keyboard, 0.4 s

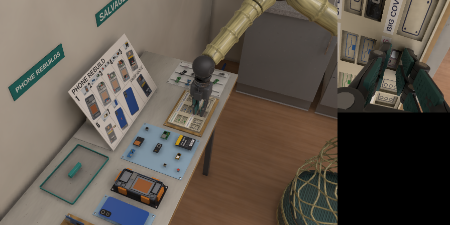R 134 1024 1053, 0 100 0, 92 0 -40, 20. Base. Camera 1904, 0 70 71, 100 0 0

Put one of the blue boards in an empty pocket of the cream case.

> a2 r17 w10 z7
